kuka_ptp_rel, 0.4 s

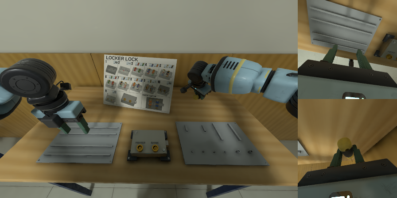R joints 129 29 -110 72 72 -83 -72, 682 -306 72, 29 -43 -86, 88 47 7, 33. L joints 127 60 -85 125 100 -97 66, 412 261 125, 0 0 -100, 0 -100 0, 60. Torso joints 379. Base. Head 0 40. Camera 210 0 441, 77 0 -64, 0 -100 0

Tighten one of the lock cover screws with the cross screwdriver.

R: PTP_REL {A1 0.05, A2 0.01, A3 0.00, A4 0.12, A5 -0.01, A6 -0.06, A7 0.09}
R: GRIP(0.0)
L: PTP_REL {A1 0.00, A2 0.11, A3 0.02, A4 0.08, A5 0.01, A6 0.01, A7 -0.03}
SET_base({forward -40.9, left 31.3, turn_left -0.38})
